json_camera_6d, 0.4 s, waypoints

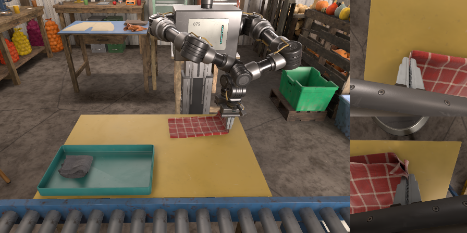R 265 -8 1323, -4 84 54, 97 -10 24, 3. L 274 50 1233, -5 84 54, -99 1 -11, 2. Base. Camera 1572, 1 -84 -55
{"right": {"position": [0.265, -0.008, 1.323], "rotation": [-0.255, -0.532, 0.808, 0.966, -0.104, 0.237], "gripper": 0.003}, "left": {"position": [0.274, 0.050, 1.233], "rotation": [0.099, 0.542, -0.835, -0.994, 0.013, -0.110], "gripper": 0.002}, "base": [0.000, 0.000, 0.000]}

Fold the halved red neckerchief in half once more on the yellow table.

{"right": {"position": [0.257, -0.023, 1.311], "rotation": [-0.253, -0.530, 0.809, 0.967, -0.101, 0.236], "gripper": 0.002}, "left": {"position": [0.267, 0.034, 1.222], "rotation": [0.103, 0.546, -0.832, -0.994, 0.023, -0.108], "gripper": 0.001}, "base": [0.000, 0.000, 0.001]}
